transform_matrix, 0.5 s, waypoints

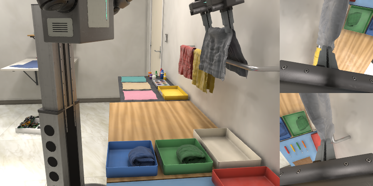R 689 -115 529, 26 11 -96, 88 37 28, 3. L 618 54 527, 29 2 -96, -89 -37 -27, 3. Base. Camera 630 -1025 537, -27 92 -28, 96 28 1
right matrix: -0.384 0.885 0.264 0.689 0.923 0.369 0.106 -0.115 -0.004 0.285 -0.959 0.529; gripper: 0.003
left matrix: 0.359 -0.889 0.285 0.618 -0.929 -0.371 0.016 0.054 0.092 -0.270 -0.958 0.527; gripper: 0.003
base: 0.000 0.000 0.000

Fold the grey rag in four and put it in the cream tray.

right matrix: -0.258 0.927 0.271 0.611 0.966 0.246 0.075 -0.139 0.003 0.281 -0.960 0.542; gripper: 0.000
left matrix: 0.236 -0.930 0.281 0.563 -0.969 -0.245 0.001 0.038 0.068 -0.273 -0.960 0.541; gripper: 0.001
